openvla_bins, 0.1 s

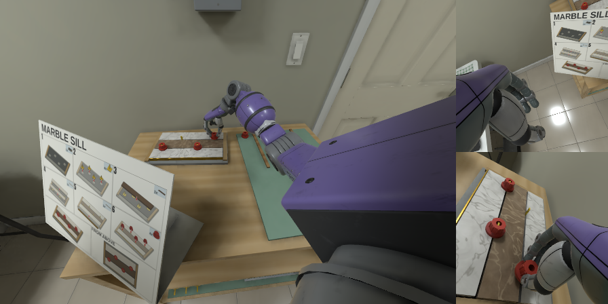R -62 -83 705, 1 75 66, -95 -19 23, 17, tips 14 30 124, 24 62 125, 6 63 125, -10 41 62. L -538 18 17, 14 94 30, 30 25 -92, 30, tips 15 -24 125, 23 -69 125, 6 -69 125, -10 -40 66. Base. Head -49 41. Camera 459, 0 -75 -66

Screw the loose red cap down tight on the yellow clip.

128 128 128 128 157 156 5 128 128 128 128 128 128 128 128 128 128 128 127 128 128 128 128 128 128 79 128 128 128 128 128 128 128 128 128 128 128 128 128 128 128 128 128
